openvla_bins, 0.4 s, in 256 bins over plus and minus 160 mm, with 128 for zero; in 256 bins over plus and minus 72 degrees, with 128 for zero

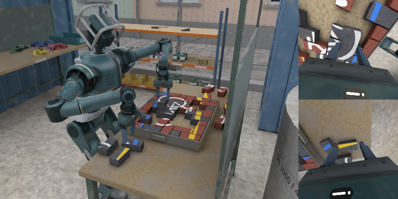R -93 166 1187, 0 91 41, -41 38 -83, 68. L 86 -13 1619, 1 91 41, -96 -11 27, 52. Base. Camera 811, 0 -91 -41

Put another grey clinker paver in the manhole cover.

128 128 128 128 128 128 157 102 165 82 128 138 133 95 128 128 128
